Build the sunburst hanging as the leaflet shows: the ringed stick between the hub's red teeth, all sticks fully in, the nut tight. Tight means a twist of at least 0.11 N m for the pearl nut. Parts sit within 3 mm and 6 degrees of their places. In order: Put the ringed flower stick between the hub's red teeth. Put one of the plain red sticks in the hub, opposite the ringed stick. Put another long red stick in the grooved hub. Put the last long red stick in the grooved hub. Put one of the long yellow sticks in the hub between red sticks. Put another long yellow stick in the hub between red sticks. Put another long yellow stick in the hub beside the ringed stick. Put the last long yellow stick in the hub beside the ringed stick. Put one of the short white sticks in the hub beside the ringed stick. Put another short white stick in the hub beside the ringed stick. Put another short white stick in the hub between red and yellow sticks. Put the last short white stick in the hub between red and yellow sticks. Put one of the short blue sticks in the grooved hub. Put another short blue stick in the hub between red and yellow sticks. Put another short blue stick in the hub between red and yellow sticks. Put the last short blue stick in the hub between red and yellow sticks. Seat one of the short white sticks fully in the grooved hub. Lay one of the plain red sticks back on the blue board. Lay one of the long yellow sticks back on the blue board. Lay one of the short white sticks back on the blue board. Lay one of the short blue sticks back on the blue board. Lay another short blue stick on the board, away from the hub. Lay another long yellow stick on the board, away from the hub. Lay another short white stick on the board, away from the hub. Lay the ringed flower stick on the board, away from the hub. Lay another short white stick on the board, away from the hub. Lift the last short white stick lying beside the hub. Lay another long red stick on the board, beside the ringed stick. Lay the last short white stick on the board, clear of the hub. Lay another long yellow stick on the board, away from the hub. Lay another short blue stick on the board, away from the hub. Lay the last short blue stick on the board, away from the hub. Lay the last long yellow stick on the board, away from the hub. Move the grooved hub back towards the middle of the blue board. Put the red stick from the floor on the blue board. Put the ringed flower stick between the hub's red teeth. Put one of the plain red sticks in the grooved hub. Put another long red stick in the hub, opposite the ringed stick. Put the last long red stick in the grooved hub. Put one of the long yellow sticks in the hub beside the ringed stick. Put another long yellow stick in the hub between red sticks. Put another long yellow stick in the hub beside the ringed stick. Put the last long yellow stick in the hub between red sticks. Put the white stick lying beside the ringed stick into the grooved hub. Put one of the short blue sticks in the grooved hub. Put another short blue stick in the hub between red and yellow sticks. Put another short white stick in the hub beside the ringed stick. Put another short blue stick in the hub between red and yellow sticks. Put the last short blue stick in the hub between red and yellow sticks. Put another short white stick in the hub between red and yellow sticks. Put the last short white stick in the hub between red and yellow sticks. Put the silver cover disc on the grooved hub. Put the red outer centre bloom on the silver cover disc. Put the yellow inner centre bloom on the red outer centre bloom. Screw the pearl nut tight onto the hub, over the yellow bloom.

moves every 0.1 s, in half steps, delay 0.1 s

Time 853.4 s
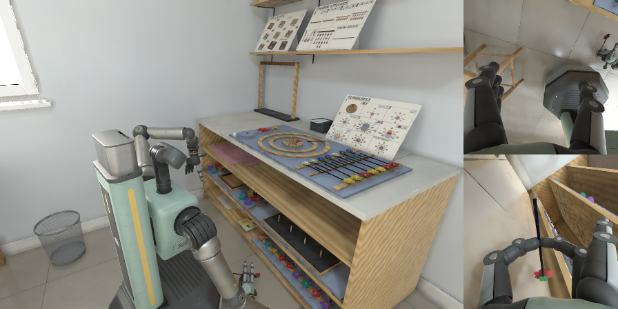C522 R513805517479494598543410504000t500489629i523591639m500505630r477591639e500740431 L439681601500600500566500425126t500576645i523426647m500426647r477426647e366607593

hold
hold
hold
R499500501
R499506501500500503500
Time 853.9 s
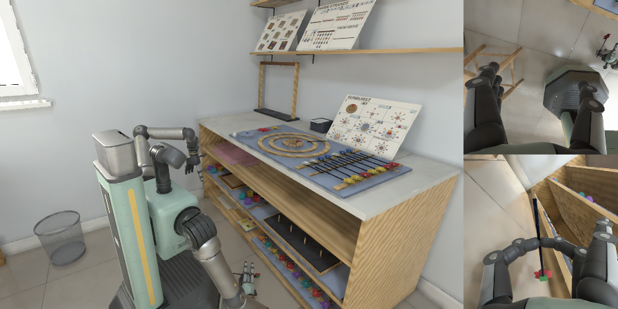C522 R513805517479494598543410504000t500489629i523591639m500505630r477591639e500740431 L439681601500600500566500425126t500576645i523426647m500426647r477426647e366607593

R500508500e508498506
R500508497500500503500e504498499
R499506499e503498500
R500504500
